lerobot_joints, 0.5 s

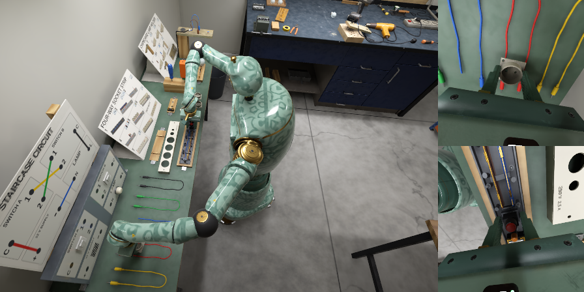R joints 119 27 -122 124 -112 74 -18, 397 -109 32, 0 -1 -100, 100 1 0, 36. L joints 114 68 -115 66 128 -93 19, 521 570 59, 0 0 -100, 8 100 0, 41. Torso joints 231. Base. Camera 219 722 1085, 0 -56 -83, -99 -8 6
{"right_j1.pos": 119.4, "right_j2.pos": 27.3, "right_j3.pos": -121.8, "right_j4.pos": 124.4, "right_j5.pos": -111.6, "right_j6.pos": 73.8, "right_j7.pos": -17.7, "right_grip.pos": 33, "left_j1.pos": 113.7, "left_j2.pos": 67.9, "left_j3.pos": -115.3, "left_j4.pos": 65.9, "left_j5.pos": 127.9, "left_j6.pos": -93.3, "left_j7.pos": 19.2, "left_grip.pos": 37, "t1.pos": 230.9, "forward.pos": 0.0, "left.pos": 0.0, "turn_left.pos": 0.0}

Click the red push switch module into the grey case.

{"right_j1.pos": 123.3, "right_j2.pos": 28.7, "right_j3.pos": -119.2, "right_j4.pos": 125.5, "right_j5.pos": -107.3, "right_j6.pos": 76.7, "right_j7.pos": -20.7, "right_grip.pos": 33, "left_j1.pos": 113.7, "left_j2.pos": 67.9, "left_j3.pos": -115.3, "left_j4.pos": 65.9, "left_j5.pos": 127.9, "left_j6.pos": -93.4, "left_j7.pos": 19.2, "left_grip.pos": 28, "t1.pos": 230.9, "forward.pos": 0.2, "left.pos": -0.2, "turn_left.pos": 0.0}
